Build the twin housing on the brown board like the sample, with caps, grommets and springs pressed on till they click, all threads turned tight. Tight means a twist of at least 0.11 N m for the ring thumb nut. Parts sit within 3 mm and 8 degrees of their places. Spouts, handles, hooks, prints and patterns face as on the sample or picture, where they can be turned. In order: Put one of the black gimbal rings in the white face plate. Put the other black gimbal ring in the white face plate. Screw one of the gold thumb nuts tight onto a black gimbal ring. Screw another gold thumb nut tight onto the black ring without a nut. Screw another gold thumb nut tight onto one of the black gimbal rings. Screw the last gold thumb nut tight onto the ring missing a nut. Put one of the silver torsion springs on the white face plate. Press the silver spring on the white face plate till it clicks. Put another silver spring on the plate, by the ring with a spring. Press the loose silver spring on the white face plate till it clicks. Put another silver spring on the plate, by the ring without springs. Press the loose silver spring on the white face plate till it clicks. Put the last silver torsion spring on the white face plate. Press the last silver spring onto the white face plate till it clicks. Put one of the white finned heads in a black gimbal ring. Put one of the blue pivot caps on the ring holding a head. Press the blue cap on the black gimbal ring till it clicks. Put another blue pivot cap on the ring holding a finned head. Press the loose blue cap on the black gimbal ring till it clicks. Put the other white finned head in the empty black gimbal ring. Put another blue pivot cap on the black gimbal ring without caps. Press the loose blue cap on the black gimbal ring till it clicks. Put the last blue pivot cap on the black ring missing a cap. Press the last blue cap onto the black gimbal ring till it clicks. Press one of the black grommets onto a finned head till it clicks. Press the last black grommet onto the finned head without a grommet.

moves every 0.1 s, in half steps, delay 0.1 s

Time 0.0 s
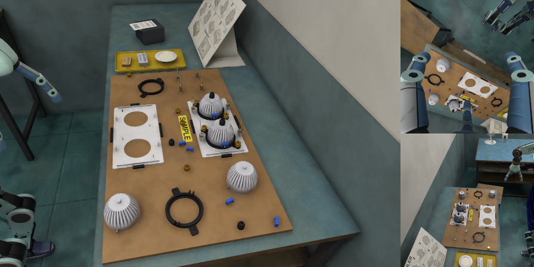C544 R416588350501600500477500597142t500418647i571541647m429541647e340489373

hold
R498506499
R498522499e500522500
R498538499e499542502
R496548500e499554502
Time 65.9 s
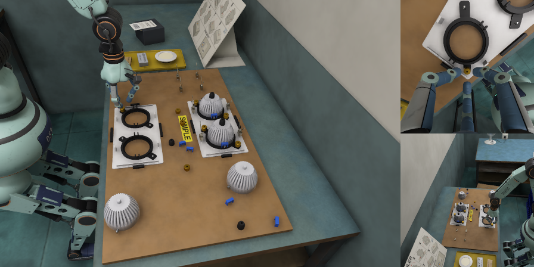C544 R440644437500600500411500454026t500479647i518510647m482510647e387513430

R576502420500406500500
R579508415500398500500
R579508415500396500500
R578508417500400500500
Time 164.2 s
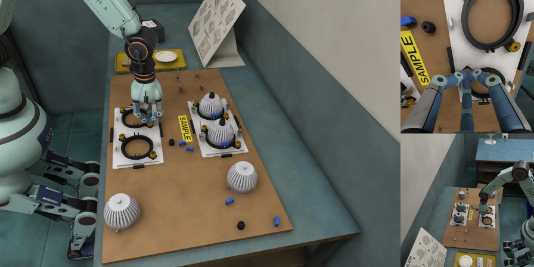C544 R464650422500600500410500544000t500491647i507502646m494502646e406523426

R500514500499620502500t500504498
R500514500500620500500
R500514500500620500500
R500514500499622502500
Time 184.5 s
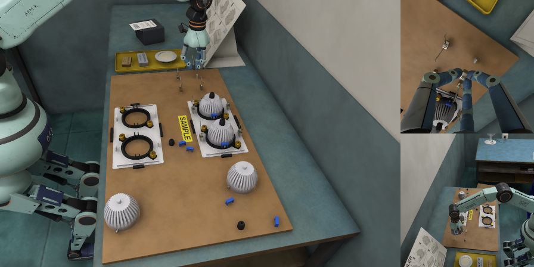C544 R497640491500600500598500521007t500481647i506504646m493504646e424547455

R439496386499502502500
R441496387
R441496387
R441496387
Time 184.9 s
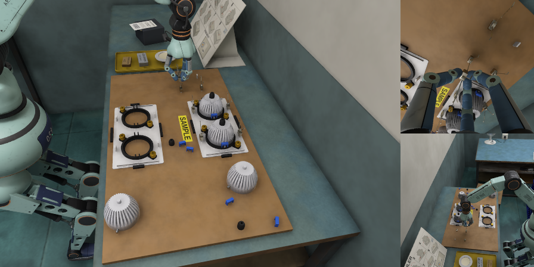C544 R485639466500600500598500521007t500481647i506504646m493504646e414531442

R441498387
R446510395
R454532415
R471544444
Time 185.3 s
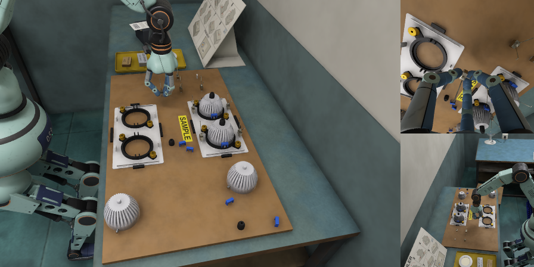C544 R472639441500600500598500521007t500481647i506504646m493504646e405522432

R489544476
R499532494500500500500
R500514500
R500502500
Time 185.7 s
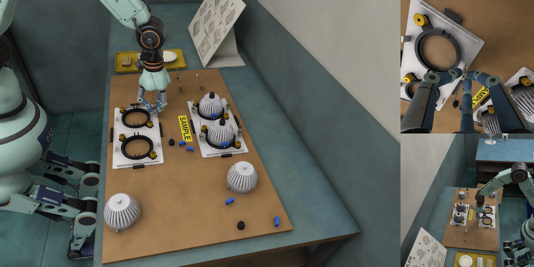C544 R468648434500600500598500521007t500481647i506504646m493504646e407524430

hold
hold
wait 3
R499502502501500503500
hold
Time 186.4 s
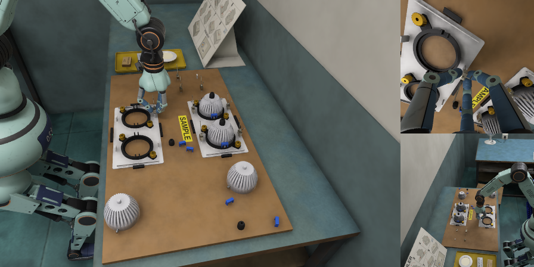C544 R468649434500600500598500521007t500481647i506504646m493504646e408524430

R500504500
R500506500499500502500
R500508500
R500508500
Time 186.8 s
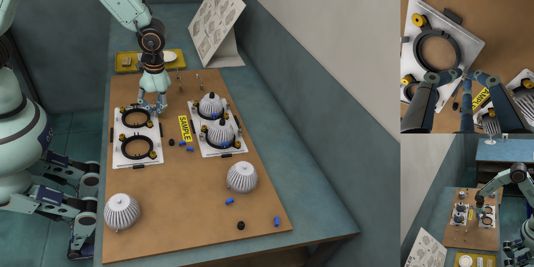C544 R468650434498600500598502521007t500481647i506504646m493504646e409525431

R500508500
R500508500
R500508500
R500508500
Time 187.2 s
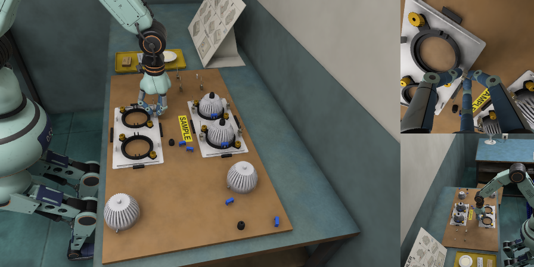C544 R468651434498600500598502521007t500481647i506504646m493504646e410526431

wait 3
Rt500502499i498499499m502499499
Rt500499500i499500500m501500500
Rt500498500i502501500m498501500
Rt500496500i504502500m496502500
Rt500493500i511506500m489506500
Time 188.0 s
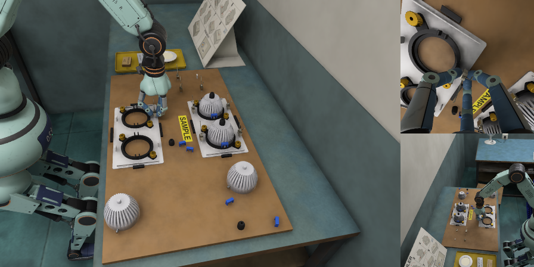C544 R468652434498600500598502521010t500479647i507505647m492505646e410526431

Rt500495500
Rt500501500
Rt500504500i504502500
Ri502501500
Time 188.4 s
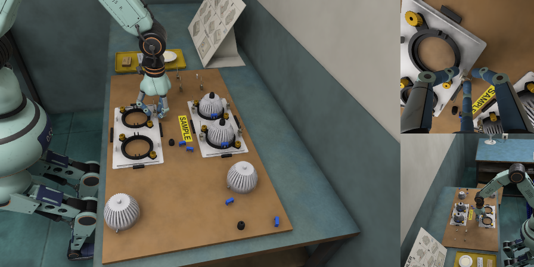C544 R468652434498600500598502521027t500476647i517510647m483510646e410526431

hold
hold
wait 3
R500494500
R500484500
